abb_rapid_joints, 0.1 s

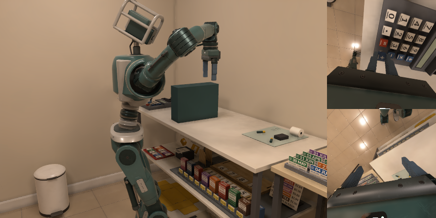R joints 148 55 -116 115 -52 98 -125, 343 -237 397, 0 0 -100, 0 100 0, 110. L joints 69 100 -105 53 117 -64 -124, 167 772 73, 1 1 -100, 94 34 1, 22. Torso joints 468. Base. Camera -69 -1444 562, 15 96 -24, 99 -16 -2
T_ROB_R: MoveAbsJ [147.7,54.6,-116.5,115.0,-52.4,97.7,-124.7], vmax, fine, tool0;
T_ROB_R: g_MoveTo 110.0;
T_ROB_L: MoveAbsJ [69.0,99.9,-104.8,52.6,116.7,-64.3,-124.2], vmax, fine, tool0;
T_ROB_L: g_MoveTo 21.5;
Set_torso [467.6];
Set_base [0.0,0.0,0.0];

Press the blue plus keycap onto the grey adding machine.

T_ROB_L: MoveAbsJ [68.8,99.3,-105.8,52.3,117.5,-63.5,-124.5], vmax, fine, tool0;
T_ROB_L: g_MoveTo 11.9;
